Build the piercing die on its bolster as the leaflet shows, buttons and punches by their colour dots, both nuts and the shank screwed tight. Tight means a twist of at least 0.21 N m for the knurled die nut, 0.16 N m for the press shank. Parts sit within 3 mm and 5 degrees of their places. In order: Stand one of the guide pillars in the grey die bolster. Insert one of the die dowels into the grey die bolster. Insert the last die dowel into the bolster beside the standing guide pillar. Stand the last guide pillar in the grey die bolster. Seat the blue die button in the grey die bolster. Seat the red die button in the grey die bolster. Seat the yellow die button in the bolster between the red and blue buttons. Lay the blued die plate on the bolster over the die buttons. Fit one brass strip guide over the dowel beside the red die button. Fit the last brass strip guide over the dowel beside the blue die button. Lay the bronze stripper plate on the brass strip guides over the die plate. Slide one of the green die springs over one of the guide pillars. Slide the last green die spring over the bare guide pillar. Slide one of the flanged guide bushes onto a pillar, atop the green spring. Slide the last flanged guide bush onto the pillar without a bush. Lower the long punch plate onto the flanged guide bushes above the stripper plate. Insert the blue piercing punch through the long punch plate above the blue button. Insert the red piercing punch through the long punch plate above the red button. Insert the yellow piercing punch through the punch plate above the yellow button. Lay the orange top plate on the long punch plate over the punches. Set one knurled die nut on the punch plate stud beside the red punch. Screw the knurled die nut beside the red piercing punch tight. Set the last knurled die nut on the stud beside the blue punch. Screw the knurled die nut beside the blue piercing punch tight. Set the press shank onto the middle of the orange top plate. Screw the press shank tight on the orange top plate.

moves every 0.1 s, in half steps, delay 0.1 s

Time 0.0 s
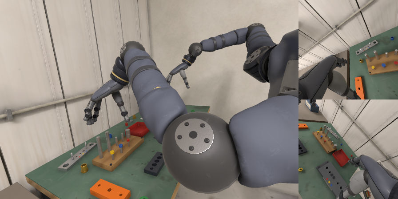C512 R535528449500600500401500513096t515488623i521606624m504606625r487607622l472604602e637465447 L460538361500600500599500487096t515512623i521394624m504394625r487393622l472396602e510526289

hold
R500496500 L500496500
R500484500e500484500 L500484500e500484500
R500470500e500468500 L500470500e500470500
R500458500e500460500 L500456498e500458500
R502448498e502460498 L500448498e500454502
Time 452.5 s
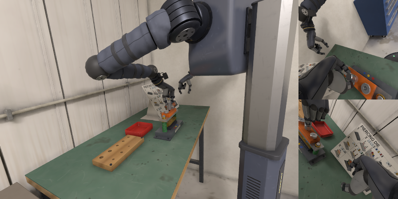C512 R560548511503600502402503520025t515519624i515575625m507544574r490541566l479539560e661490497 L523552457500600500415500447011t515473624i515438625m506455563r490458556l478459551e448495389

hold
hold
L500500500500536500500t501486496i502513496r500499500
L500500500500574500500
L500502500500592500500t501488497i502513496
L500500502500600498500
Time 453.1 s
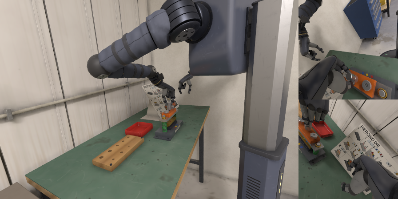C512 R561548511503600502402503520025t515519624i515575625m507544574r490541566l479539560e661490497 L523553457499600500404500471011t516472624i515438626m506455563r490457556l478459551e449494393

L500500502500604498500i502512496
L500500502500606500500t499488497
L500500502500606502500
L500500502498606502500
L502500502500606502500t497489497i502513496
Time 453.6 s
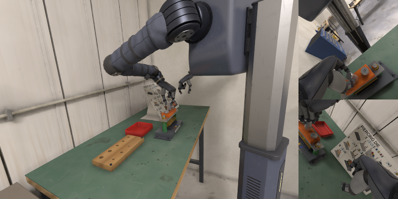C512 R560548511504600502402503520025t515519624i515575625m507544574r490541566l479539560e661490497 L523553457501600501422500563011t518472624i515437626m506455563r490457556l478459551e459492414

L502500502500606502500
L502500502500606502500
L502498502500606502500e553454558
L502498502500606502500e547444551
L502500502500606502500e535486528
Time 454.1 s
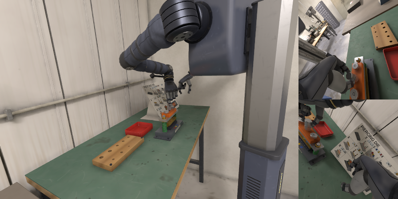C512 R560548511504600502402503520025t515519624i515575625m507544574r490541566l479539560e661490497 L523553457501600500500500600010t517471624i515437626m506455563r490457556l478459551e474486431

L502498502500580500500e521520508
L504498503502536500500t498491498
hold
hold
hold
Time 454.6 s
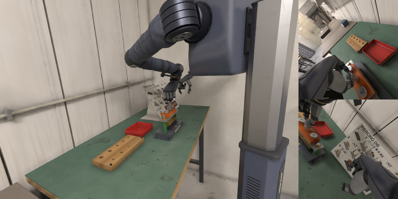C512 R560548511504600502402503520025t515519624i515575625m507544574r490541566l479539560e661490497 L523553457500600499561500579010t516471624i515436626m506455563r490457556l478459551e479485435

L504500501t499496499i501507499
Lt500501500i500501500
L502500502t500502500i500499500
Lt500503500i500498499
Lt500504500i500497499
